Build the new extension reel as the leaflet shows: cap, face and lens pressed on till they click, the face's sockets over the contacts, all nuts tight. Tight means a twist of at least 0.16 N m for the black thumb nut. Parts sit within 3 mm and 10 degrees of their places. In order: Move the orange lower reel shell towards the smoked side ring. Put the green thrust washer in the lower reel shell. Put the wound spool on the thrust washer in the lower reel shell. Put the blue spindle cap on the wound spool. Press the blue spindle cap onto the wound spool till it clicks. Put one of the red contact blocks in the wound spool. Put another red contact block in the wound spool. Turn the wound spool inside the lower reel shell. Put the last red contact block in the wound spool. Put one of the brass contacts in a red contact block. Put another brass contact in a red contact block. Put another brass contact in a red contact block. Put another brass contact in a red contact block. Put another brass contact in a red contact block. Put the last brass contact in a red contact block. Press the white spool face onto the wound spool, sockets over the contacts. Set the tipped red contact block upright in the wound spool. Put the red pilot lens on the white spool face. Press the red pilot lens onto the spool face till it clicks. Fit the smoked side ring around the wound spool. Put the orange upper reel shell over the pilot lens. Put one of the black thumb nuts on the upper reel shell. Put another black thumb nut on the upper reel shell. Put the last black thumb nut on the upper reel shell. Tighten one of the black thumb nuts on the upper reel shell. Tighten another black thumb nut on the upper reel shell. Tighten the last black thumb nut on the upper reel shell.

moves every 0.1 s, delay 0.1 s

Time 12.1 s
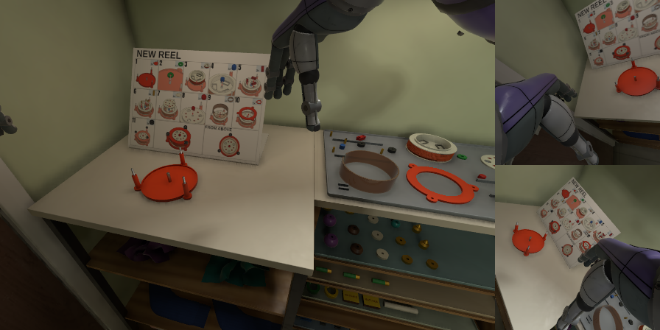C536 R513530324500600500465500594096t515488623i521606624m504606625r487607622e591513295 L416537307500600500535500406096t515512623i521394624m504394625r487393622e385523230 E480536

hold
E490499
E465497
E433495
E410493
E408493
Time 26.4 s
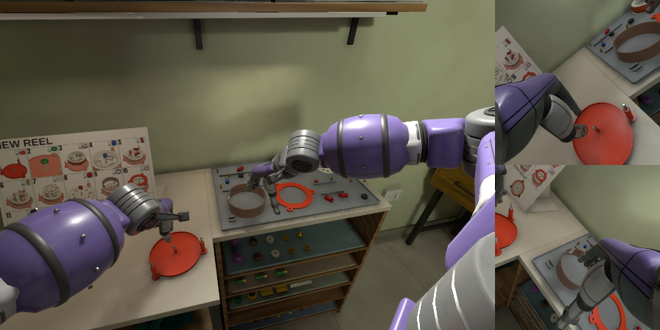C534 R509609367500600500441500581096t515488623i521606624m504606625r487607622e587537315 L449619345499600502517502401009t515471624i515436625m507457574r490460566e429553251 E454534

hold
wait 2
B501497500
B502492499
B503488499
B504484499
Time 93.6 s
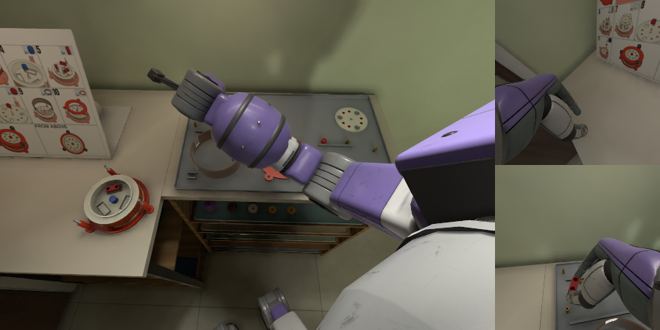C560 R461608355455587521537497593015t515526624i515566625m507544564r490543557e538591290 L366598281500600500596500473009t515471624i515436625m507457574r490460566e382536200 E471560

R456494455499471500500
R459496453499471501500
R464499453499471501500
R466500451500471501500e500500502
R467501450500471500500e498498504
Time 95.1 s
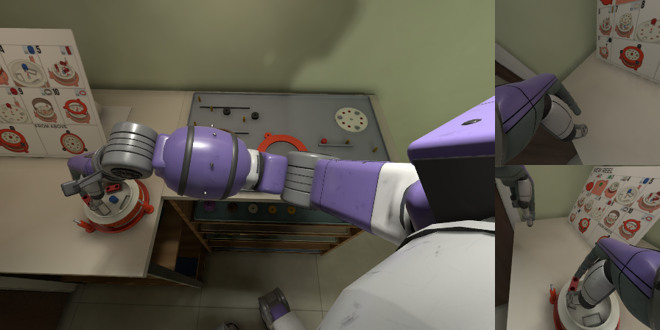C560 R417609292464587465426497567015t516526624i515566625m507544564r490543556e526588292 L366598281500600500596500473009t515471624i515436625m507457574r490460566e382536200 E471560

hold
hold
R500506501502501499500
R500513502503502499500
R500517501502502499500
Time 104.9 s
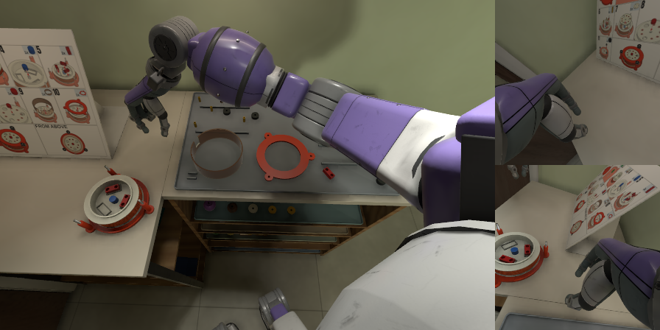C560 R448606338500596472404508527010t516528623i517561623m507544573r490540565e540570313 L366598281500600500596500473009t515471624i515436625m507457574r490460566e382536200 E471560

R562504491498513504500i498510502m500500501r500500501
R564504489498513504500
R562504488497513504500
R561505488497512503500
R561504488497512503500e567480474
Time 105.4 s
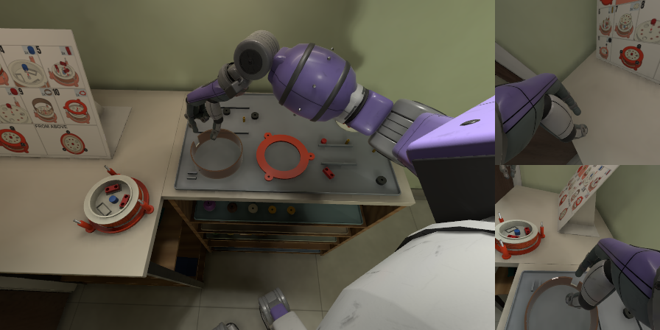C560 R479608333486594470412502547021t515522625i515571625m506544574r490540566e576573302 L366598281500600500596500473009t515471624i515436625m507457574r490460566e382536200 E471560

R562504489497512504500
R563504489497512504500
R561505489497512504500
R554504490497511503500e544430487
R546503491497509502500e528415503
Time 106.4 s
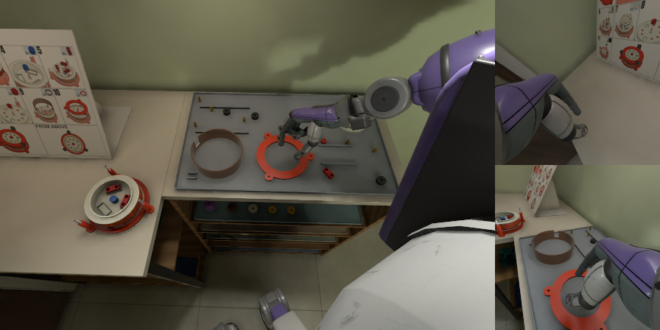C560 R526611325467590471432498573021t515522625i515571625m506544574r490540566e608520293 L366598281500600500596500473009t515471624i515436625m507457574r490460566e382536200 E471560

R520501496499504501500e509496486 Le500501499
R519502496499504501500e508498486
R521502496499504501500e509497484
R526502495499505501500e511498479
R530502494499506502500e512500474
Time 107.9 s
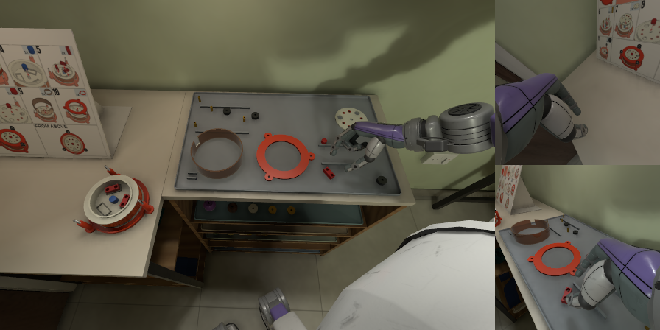C560 R555615320456587476448497586021t515522625i515571625m506544574r490540566e619522269 L366598281500600500596500473009t515471624i515436625m507457574r490460566e382536200 E471560

R492515495
R489522493500499500500
R491520495e500520501
R496515498
R499512499
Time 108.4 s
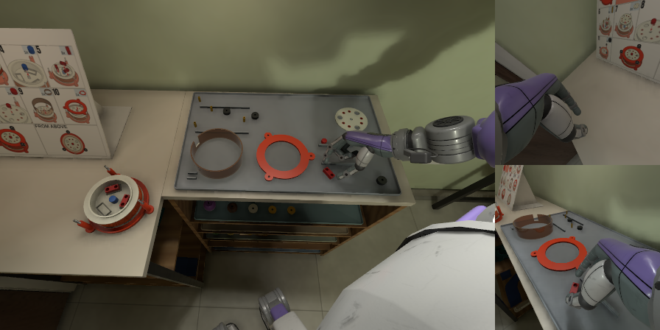C560 R551622318456586476447497585021t515522625i515571625m506544574r490540566e618530270 L366598281500600500596500473009t515471624i515436625m507457574r490460566e382536200 E471560

R501509499500500499500
R502505500
R502502500
R502501499
R502500499
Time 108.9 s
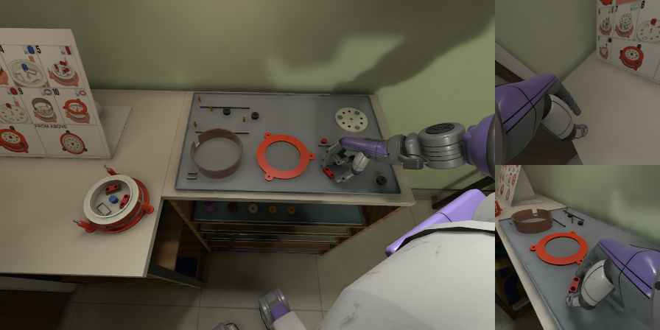C560 R552626318457587476447497585021t515522625i515571625m506544574r490540566e618532270 L366598281500600500596500473009t515471624i515436625m507457574r490460566e382536200 E471560

R502500500
hold
hold
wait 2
Rt500503500i500499500
Rt500505500i500496500
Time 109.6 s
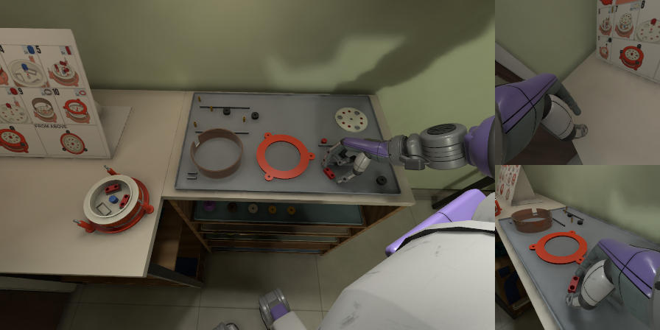C560 R553626317457587476447497585020t515523625i515571625m506544574r490540566e618532270 L366598281500600500596500473009t515471624i515436625m507457574r490460566e382536200 E471560

hold
Rt500502500i500499500
Rt501506499i501495499m500500499r500500499
Rt501509498i501492498m500500497r500500497
hold
R500496500i501492498m500500497r500500497
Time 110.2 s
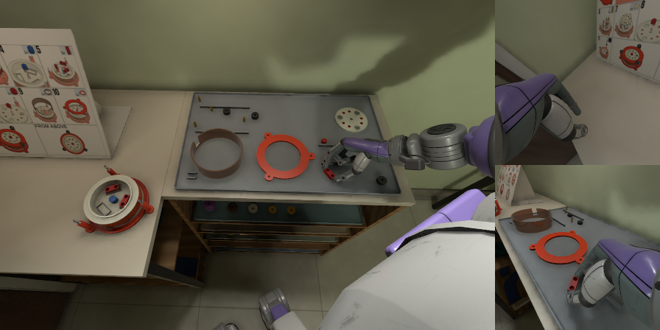C560 R553626317457587476447497585014t515527624i516568625m506544572r490540564e618532270 L366598281500600500596500473009t515471624i515436625m507457574r490460566e382536200 E471560

R499489500500500501500m500500497r500500497
R495474501m500500497e503485492
R490460503t500508498m500500497r500500497e503476492
R474464508500498500500e497479512
R456482512500494499500m500500497r500501497
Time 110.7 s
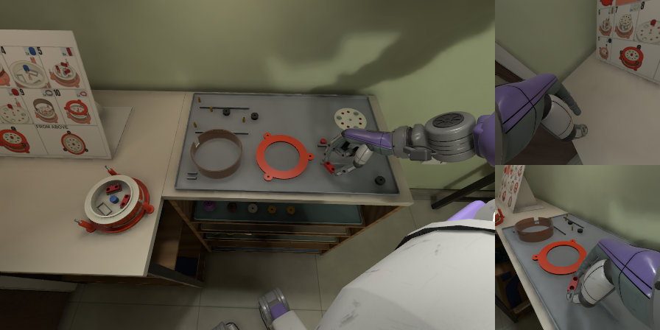C560 R550614319456587476448497585014t515527624i516568625m507544567r490540559e619524270 L366599282500600500596500473009t515471624i515436625m507457574r490460566e382537200 E471560

R447491515500493500500
R449495514499494500500t501508498m500500497r500501498
R454495512500495501500
R455494511500495501500
R455494512500495501500m500501499r500501499
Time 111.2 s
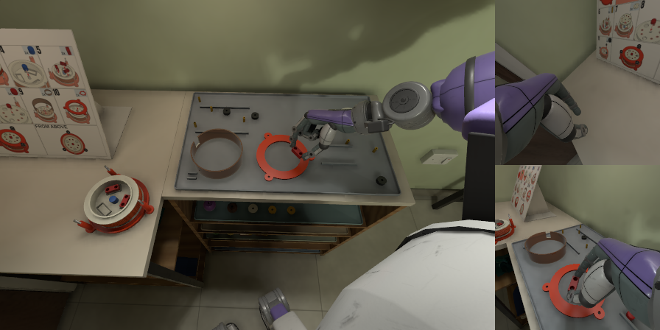C560 R525610325459587471439497579014t515528624i516568625m507544563r490542556e610526290 L366598281500600500596500473009t515471624i515436625m507457574r490460566e382536200 E471560

R453495514500495500500
R448495516500495500500
R443493517501494500500
R441493517501493500500e463526533
R439493516501493500500
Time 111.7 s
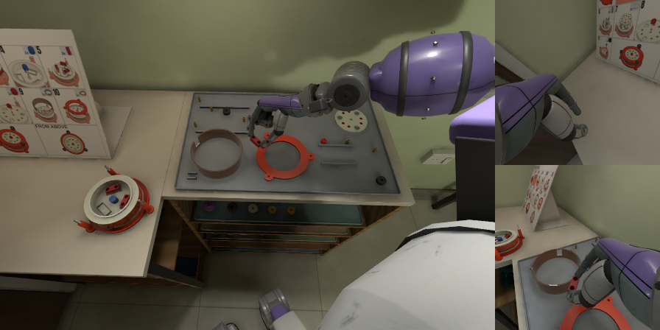C560 R499607332462586467431497572014t515527624i516568625m507545563r490543556e596540305 L366598281500600500596500473009t515471624i515436625m507457574r490460566e382536200 E471560

R439494514500493500500
R441495505500494500500
R443498490
R446500476501499500500
R448502466
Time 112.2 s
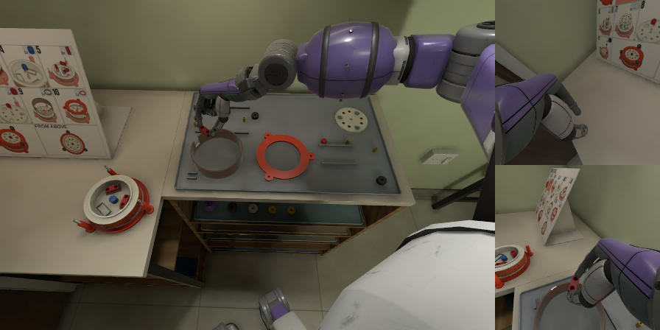C560 R469605333466586463424497565014t515528624i516568625m507545563r490543556e573550317 L366598281500600500596500473009t515471624i515436625m507457574r490460566e382536200 E471560

R451502463e462520505
R451503461e459521503
R452502461
R453503461
R451502461
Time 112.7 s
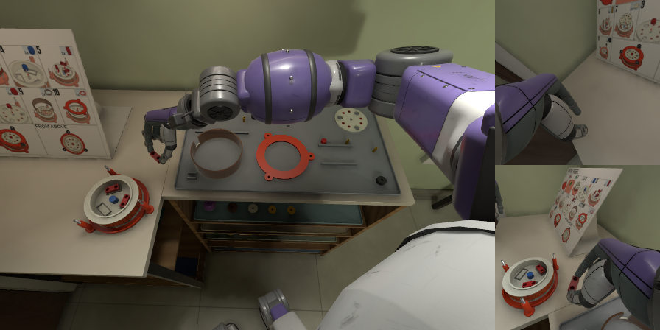C560 R444606314466586463424497565014t515528624i516568625m507545563r490543556e552562318 L366598281500600500596500473009t515471624i515436625m507457574r490460566e382536200 E471560

R451503462e449519491
R453504463t502508498e451515489
R457506466
R467507473500499500500
R483505486
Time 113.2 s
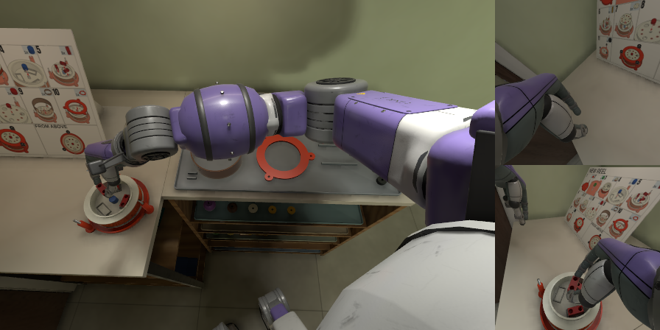C560 R420608295466587463424497565014t516527624i516568625m507545563r490543556e529570312 L366598281500600500596500473009t515471624i515436625m507457574r490460566e382536200 E471560

hold
hold
hold
R501506500502497500500
R502512499503495499500
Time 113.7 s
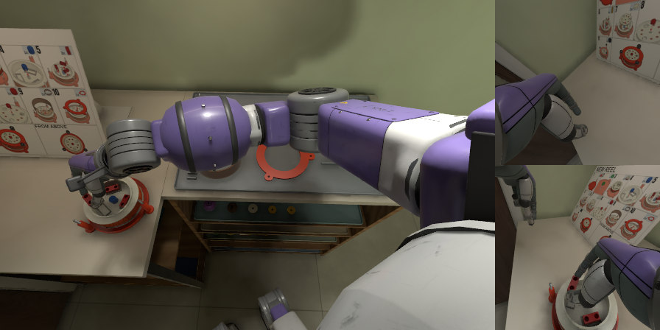C560 R418609293466587463423497564014t516527624i516568625m507545563r490543556e527570311 L366598281500600500596500473009t515471624i515436625m507457574r490460566e382536200 E471560

R502516499502496499500
R501517499
R500519499
R499518500
R500513500
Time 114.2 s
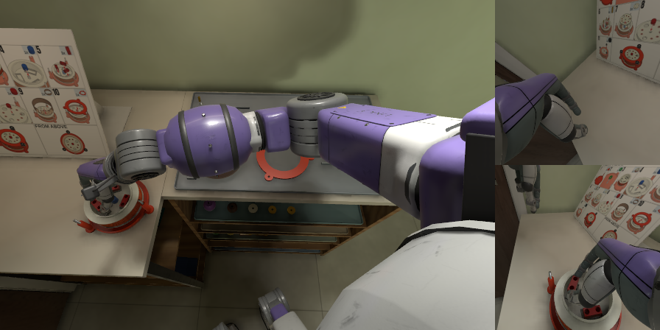C560 R418618292469588464420496560014t516527624i516568625m507545563r490543556e527573309 L366598281500600500596500473009t515471624i515436625m507457574r490460566e382536200 E471560

R500508500
R500504500
hold
R500501500
hold
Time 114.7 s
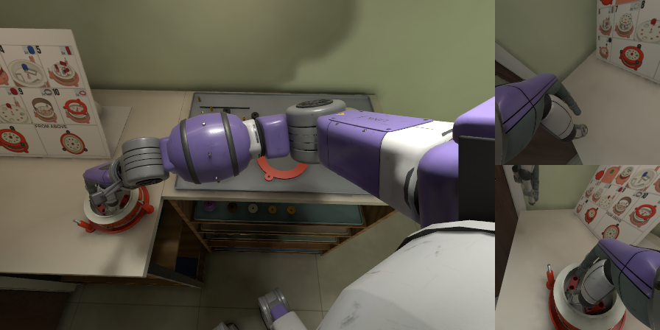C560 R418621292468588464420496560014t516528624i516568625m507545563r490543556e527574308 L366598281500600500596500473009t515471624i515436625m507457574r490460566e382536200 E471560

hold
hold
Rt500504499i500496499
Rt501500500i500499500
Rt500499500i500501500
Rt500498500i500502500
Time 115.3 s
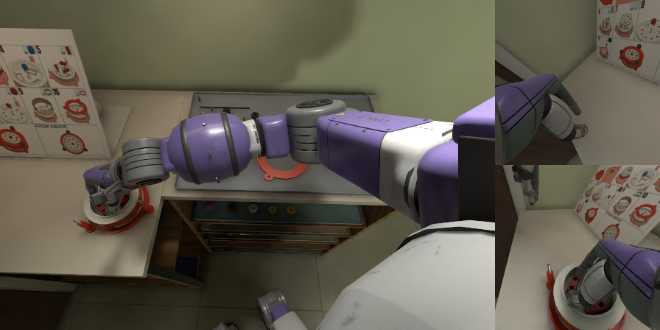C560 R418621292468588464420496560016t516526624i515569625m507545563r490543556e527574308 L366598281500600500596500473009t515471624i515436625m507457574r490460566e382536200 E471560

Rt500498500i500502500
Rt500498500i500502500
Rt500497500i500501500m500499503r500499503
Rt499497500m500499506r500498506
Rm500500506r500498506
Rm500500505r500499504
Rt500498500
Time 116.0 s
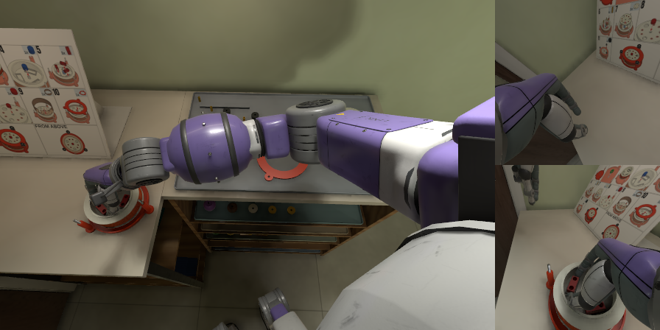C560 R418621292468588464420496560020t516523624i515571625m507544569r490540562e527574308 L366598281500600500596500473009t515471624i515436625m507457574r490460566e382536200 E471560

hold
hold
R500490500
R501479501e501490508
R506467504500502499500e504485513
R515464509501505498500m500500501r500500501e510484514
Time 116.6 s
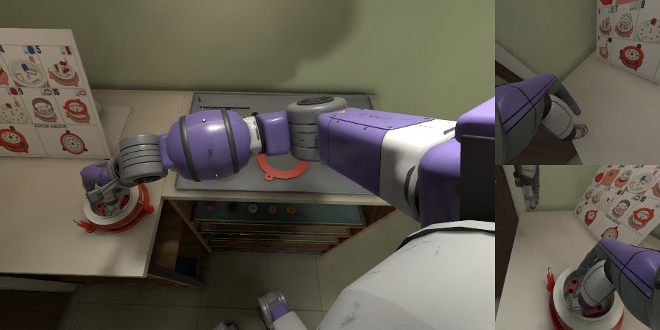C560 R418616293468588464420496560022t515521624i515571625m507544571r490540563e528571311 L366598281500600500596500473009t515471624i515436625m507457574r490460566e382536200 E471560

R531475518503511495500m500500502r500500502e523490512
R545489526504515493500i500501500m500500503r500500502e533494509
R553498530504518492500r500500502e538496506
R554498531504519491500e537494505
R555499531504519491500r500500501e536493504
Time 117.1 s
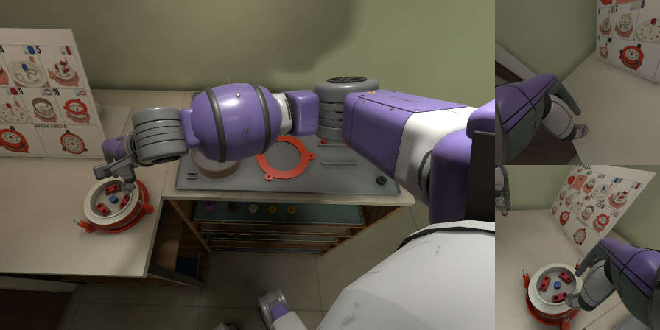C560 R438607304470592476436499577022t516521624i515572625m507544574r490540565e544567315 L366598281500600500596500473009t515471624i515436625m507457574r490460566e382536200 E471560

R555499532505519491500e535492503
R554500531505518491500e532491501
R555499532505519490500e531489500
R554499532504519491500e530489500
R554499532504519491500e529488499
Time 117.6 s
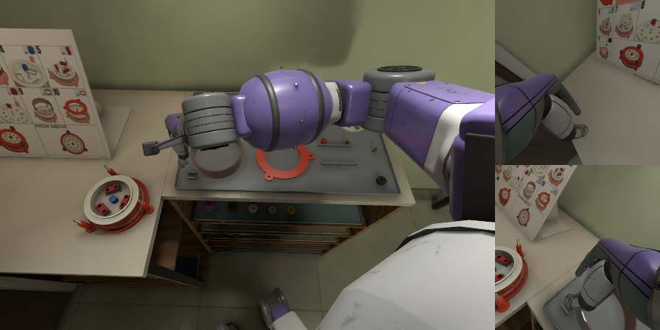C560 R466606321479598493465500594022t516521624i515572625m507544574r490540566e561562316 L366598281500600500596500473009t515471624i515436625m507457574r490460566e382536200 E471560

R555500532504519491500e528488498
R555499532505519490500e526487497
R555500529504519490500e524489495
R556500525504519490500e524488494
R560503515501518490500e528487492
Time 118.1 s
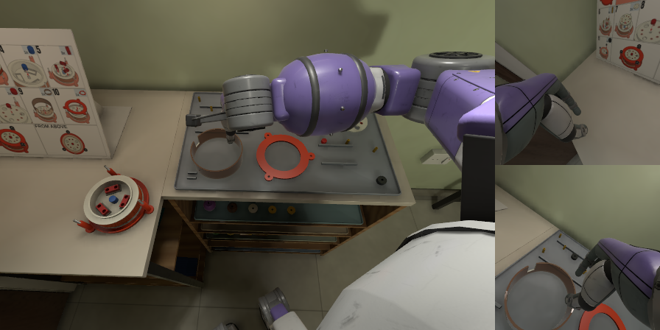C560 R494605337494600504498496600022t516521624i515572625m507544574r490540566e575556314 L366598281500600500596500473009t515471624i515436625m507457574r490460566e382536200 E471560

R561505505499516490500e529486490
R562505499497515490500
R561505497497514490500
R562506496497515490500
R560506496497515490500
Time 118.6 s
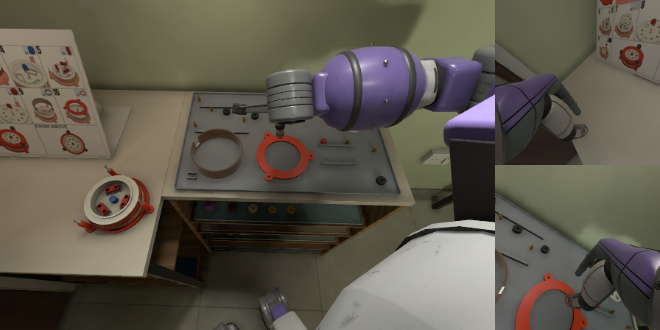C560 R526608339512599501524496597022t516521624i515572625m507544574r490540566e591548307 L366598281500600500596500473009t515471624i515436625m507457574r490460566e382536200 E471560

R561505496497515490500
R561505496496514490500
R562505496496514490500
R563506496497515490500
R562506496497515490500
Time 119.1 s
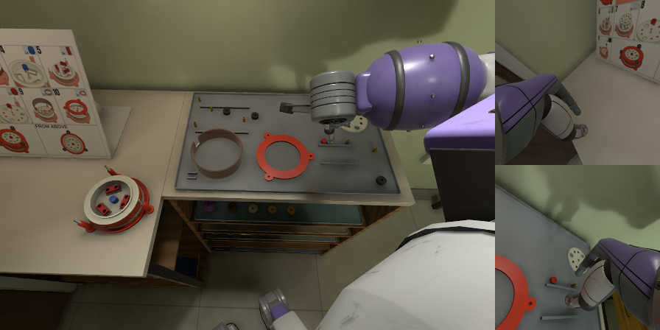C560 R558610336527596490548495588022t516521624i515572625m507544574r490540566e603538299 L366598281500600500596500473009t515471624i515436625m507457574r490460566e382536200 E471560

R560506496497514491500
R555509497497513492500
R546511497498511493500
R528508498499507495500
hold
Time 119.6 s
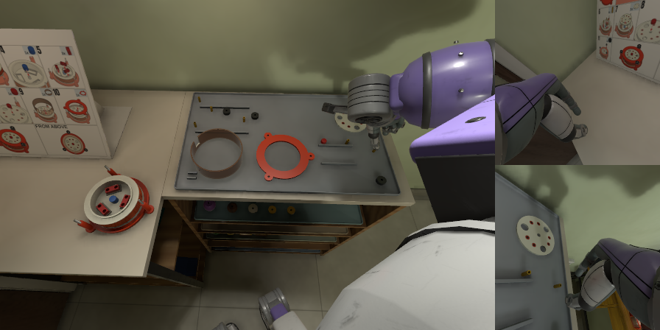C560 R586615334537591479565491575022t516521624i515572625m507544574r490540566e607531294 L366598281500600500596500473009t515471624i515436625m507457574r490460566e382536200 E471560

hold
hold
hold
hold
R496510503t500505500i500496500
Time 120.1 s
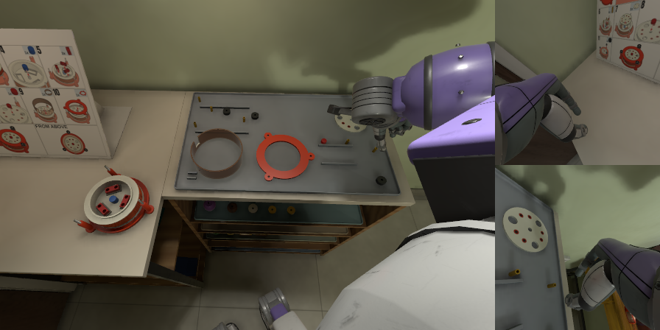C560 R587615334537590479566490575022t516521624i515572625m507544574r490540566e607531294 L366598281500600500596500473009t515471624i515436625m507457574r490460566e382536200 E471560

R492519505499499500500t500510500i500490500
R493521504t500503500i500497500
R497515502500500500500
R499513500t500503500i500497500
R499513499t500503500
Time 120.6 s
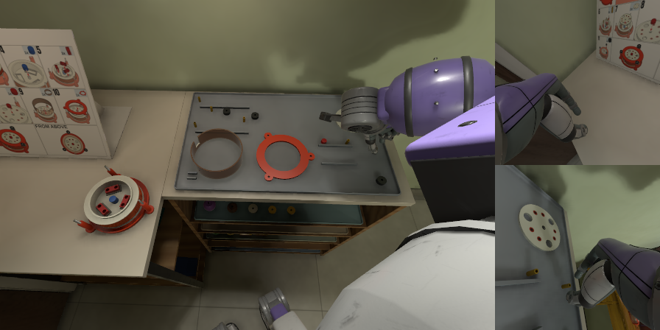C560 R584623336538590478566491575014t516527624i516567625m507544574r490540566e604538297 L366598281500600500596500473009t515471624i515436625m507457574r490460566e382536200 E471560

R500508500t499500500i499500500
Rt499500500i499500500
Rt500505499i500495499m500500499r500500499
R500500500t500502500i500498500m499500500r500500501
Rt500502500i500499500r500500501
